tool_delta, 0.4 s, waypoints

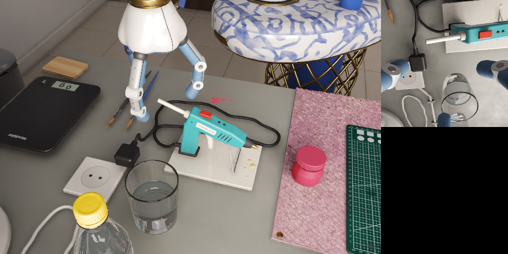R -53 343 459, 1 100 0, 61 0 -79, 84, tips 0 -52 147, 43 24 147, -43 24 147. Camera 514, -1 67 74, 100 1 0

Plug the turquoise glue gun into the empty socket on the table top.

R453463567500500490501t500502500i502502501m498502501
